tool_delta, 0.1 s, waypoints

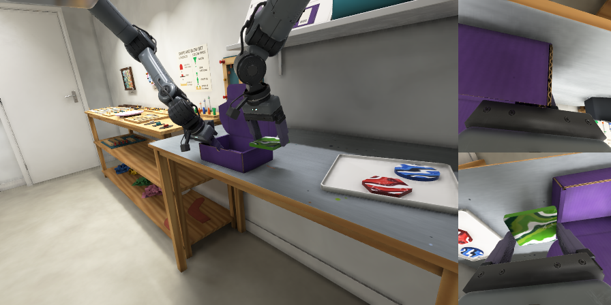R 101 181 653, 24 94 25, -71 0 71, 83. L -68 261 860, 46 77 44, -68 0 73, 14. Base. Camera 1083, -3 31 95, 100 9 0

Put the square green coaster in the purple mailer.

R500599500500500500491 L502501506498497500497 B500500500
